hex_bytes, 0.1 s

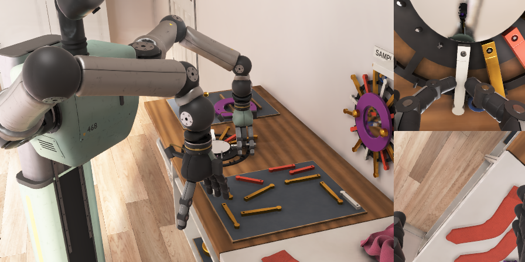R -20 671 994, 0 100 0, 56 0 83, 126, tips 0 -75 145, 23 74 147, 0 74 147, -23 74 147. L 139 915 1774, 1 100 -2, -7 2 100, 8, tips 0 15 144, 23 -79 145, 0 -11 146, -23 -81 144. Base. Camera 939, -2 43 90, 100 4 0

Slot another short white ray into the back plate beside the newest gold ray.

800800800800800800000800800800800800800800800800800800800800800800800800800E978008148048008008008007E5807800800800800800800
